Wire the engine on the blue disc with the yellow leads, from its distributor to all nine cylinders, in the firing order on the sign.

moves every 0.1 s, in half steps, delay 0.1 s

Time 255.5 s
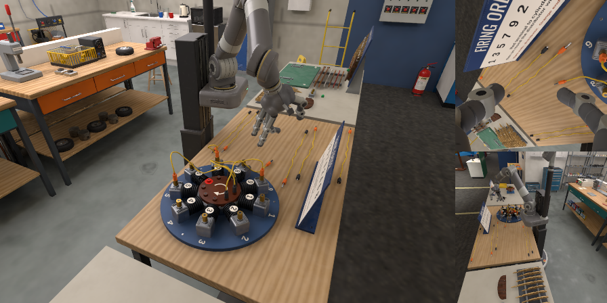C534 R555617471541586530414547481069t500453673i530624657m500545675r470624657e518523543

R557492548477504537500e499462580
R549534561470506545500e501468577
R537560557469504543500e506478562
R527560547473502538500e515488543
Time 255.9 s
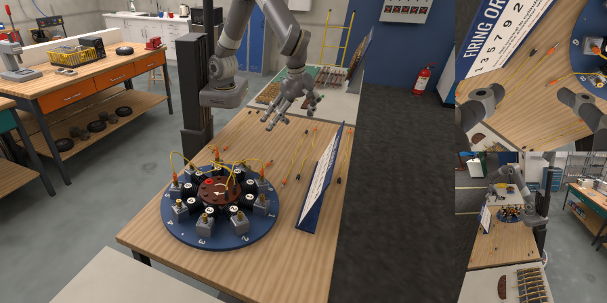C534 R565623483513599510404515478069t500453673i530624657m500545675r470624657e519516559

R520546537480502528500e521496531
R512524521489500515500
hold
hold
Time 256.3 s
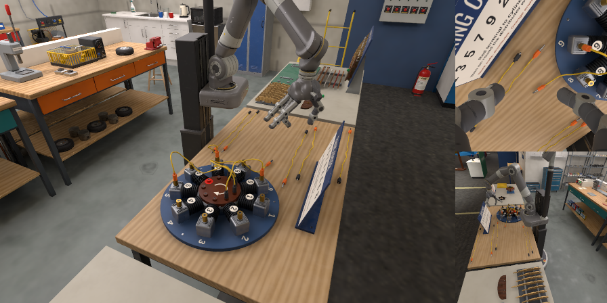C534 R568629487500600500402500478069t500453673i530624657m500545675r470624657e522516563

hold
B498500501
B488500508
B473500517
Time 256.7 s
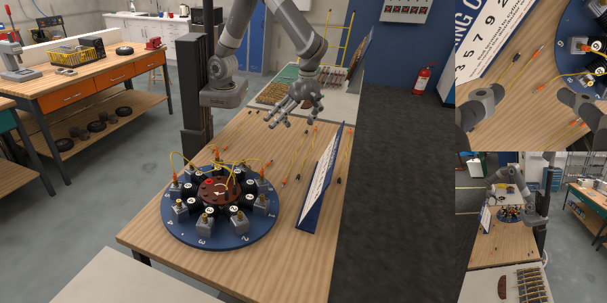C534 R567629488499600501403500477069t500453673i530624657m500545675r470624657e520516564

B464499523
B465499523
R503500501 B476500515
B490500501
